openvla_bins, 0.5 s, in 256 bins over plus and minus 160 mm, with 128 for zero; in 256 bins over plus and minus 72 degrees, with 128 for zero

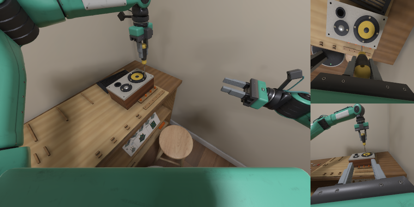R 281 -74 411, -87 -38 32, 50 -67 55, 48. L -60 -254 528, 0 64 77, 54 -65 54, 33. Base. Head 0 50. Camera 539, 0 -63 -77

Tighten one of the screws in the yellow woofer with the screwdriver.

128 128 128 128 128 128 112 117 124 132 129 129 127 0 128 128 128 128 128
